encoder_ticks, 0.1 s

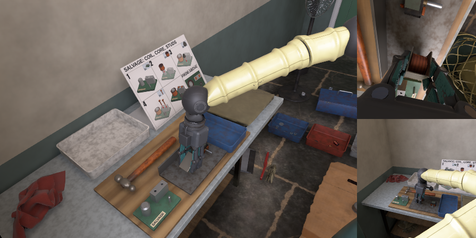R joints 110 25 70 110 110 65 -36, 628 81 76, -7 17 -98, -92 -40 0, 37. Torso joints 525. Camera 100 297 718, 74 -26 -62, -39 -92 -8
3303,2331,2846,3303,3303,2786,1644,37,525

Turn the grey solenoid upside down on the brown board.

3215,2414,2906,3311,3369,2690,1563,28,525
